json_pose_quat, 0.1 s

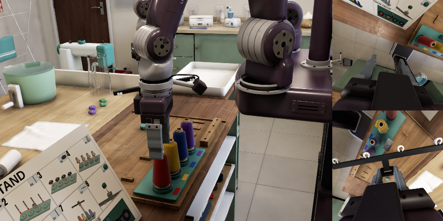R 430 40 303, -1 -1 -100, 71 71 -1, 34. L 246 412 281, 0 -1 -100, 18 -98 1, 62. Base. Camera -40 1059 650, 35 -86 -38, -93 -36 -4
{"right": {"position": [0.430, 0.040, 0.303], "rotation": [0.004, -0.384, -0.923, 0.005], "gripper": 0.034}, "left": {"position": [0.246, 0.412, 0.281], "rotation": [0.003, 0.996, 0.090, 0.000], "gripper": 0.062}, "base": [0.000, 0.000, 0.000]}

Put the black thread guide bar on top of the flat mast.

{"right": {"position": [0.424, 0.042, 0.304], "rotation": [0.008, -0.310, -0.951, 0.005], "gripper": 0.000}}
